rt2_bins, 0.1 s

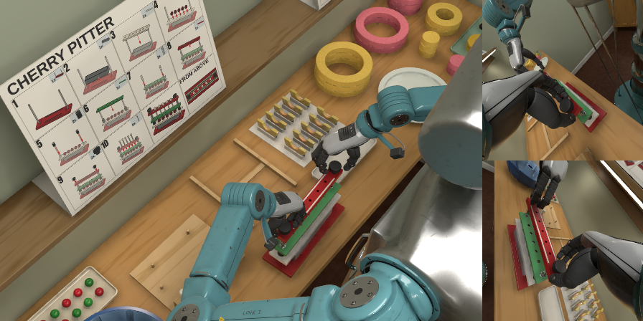R 336 -188 180, 0 -1 -100, 74 67 -1, 36, tips 16 21 125, 24 72 125, 6 72 126. L 326 16 181, 0 1 -100, 17 98 1, 36, tips 15 -21 124, 24 -72 126, 6 -73 125. Base. Camera -44 588 1383, 38 -44 -82, -76 -65 0

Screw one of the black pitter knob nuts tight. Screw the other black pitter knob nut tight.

0 128 128 128 127 128 166 159 128 128 128 128 128 128 128 128 128 127 128 128 127 128 169 158 128 128 128 128 128 128 128 128 128 128 128 128
